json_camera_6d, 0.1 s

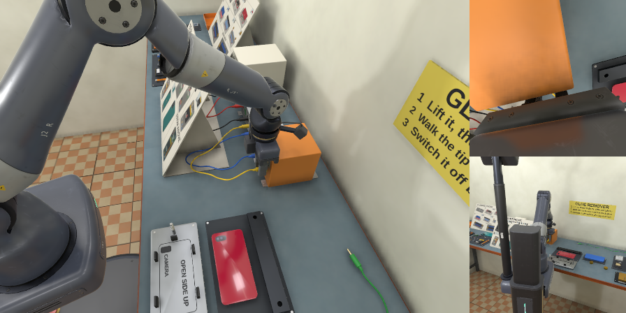R 70 30 723, 0 68 73, 20 72 -66, 24. Base. Camera 602, 0 -68 -74
{"arm": {"position": [0.070, 0.030, 0.723], "rotation": [0.980, -0.147, 0.135, 0.199, 0.720, -0.665], "gripper": 0.024}, "base": [0.000, 0.000, 0.000]}

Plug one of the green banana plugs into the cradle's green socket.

{"arm": {"position": [0.069, 0.028, 0.719], "rotation": [0.972, -0.171, 0.159, 0.234, 0.714, -0.660], "gripper": 0.039}, "base": [0.000, 0.000, 0.000]}
